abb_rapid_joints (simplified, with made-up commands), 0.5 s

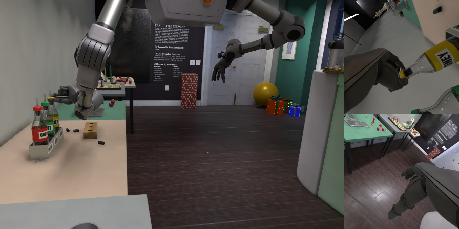R joints -44 62 132 11 -46 54, 336 -388 1040, 0 0 -100, 100 0 0, 96, tips 15 -12 123, 26 105 124, 5 106 125, -16 106 122, -40 102 103. L joints -34 24 80 -106 -56 63, 271 530 967, 18 98 -3, -98 18 -9, 19, tips 16 -30 124, 22 -69 126, 5 -60 124, -12 -43 56, -28 -40 51. Torso joints 631. Base. Camera -987 422 1188, 91 -35 -24, -35 -93 3
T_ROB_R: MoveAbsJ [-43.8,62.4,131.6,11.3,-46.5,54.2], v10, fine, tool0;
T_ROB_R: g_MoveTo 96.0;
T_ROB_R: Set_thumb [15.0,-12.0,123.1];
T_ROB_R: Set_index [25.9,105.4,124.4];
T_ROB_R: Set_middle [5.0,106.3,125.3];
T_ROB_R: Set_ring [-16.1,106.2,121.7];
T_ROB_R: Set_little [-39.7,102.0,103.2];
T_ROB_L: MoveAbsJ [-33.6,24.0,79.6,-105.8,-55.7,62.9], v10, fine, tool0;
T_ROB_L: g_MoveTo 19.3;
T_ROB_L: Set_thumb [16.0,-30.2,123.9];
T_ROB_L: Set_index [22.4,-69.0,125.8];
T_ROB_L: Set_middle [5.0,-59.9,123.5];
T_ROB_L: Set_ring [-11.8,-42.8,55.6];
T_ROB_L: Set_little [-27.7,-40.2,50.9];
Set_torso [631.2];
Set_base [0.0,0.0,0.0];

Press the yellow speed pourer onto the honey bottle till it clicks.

T_ROB_R: MoveAbsJ [-47.3,67.8,130.9,7.8,-43.5,61.9], v50, fine, tool0;
T_ROB_L: MoveAbsJ [-32.3,22.3,75.8,-109.2,-56.2,65.9], v40, fine, tool0;
T_ROB_L: g_MoveTo 4.8;
T_ROB_L: Set_thumb [20.3,-71.4,101.8];
T_ROB_L: Set_index [20.4,-41.9,115.8];
T_ROB_L: Set_middle [5.0,-44.4,114.6];
T_ROB_L: Set_ring [-11.7,-42.8,55.5];
T_ROB_L: Set_little [-27.5,-40.3,50.8];
Set_base [-0.1,0.0,0.0];
